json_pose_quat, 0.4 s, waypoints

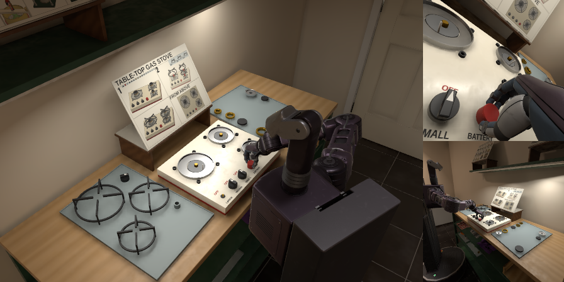R 451 -200 876, -1 0 -100, 100 -5 -1, 24, tips 13 21 104, 20 57 105, 5 58 105, -8 34 50, -18 33 45. Base. Camera -372 504 1873, 65 -41 -64, -53 -85 0
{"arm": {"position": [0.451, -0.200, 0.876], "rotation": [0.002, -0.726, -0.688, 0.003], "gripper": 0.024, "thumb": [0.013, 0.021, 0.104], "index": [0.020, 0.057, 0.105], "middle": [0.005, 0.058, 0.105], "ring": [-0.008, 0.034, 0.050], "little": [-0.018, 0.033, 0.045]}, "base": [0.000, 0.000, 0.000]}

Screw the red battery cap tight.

{"arm": {"rotation": [0.003, -0.645, -0.764, 0.004], "gripper": 0.031, "thumb": [0.012, 0.017, 0.105], "index": [0.020, 0.062, 0.105], "middle": [0.005, 0.063, 0.105], "ring": [-0.008, 0.034, 0.051], "little": [-0.018, 0.033, 0.046]}}
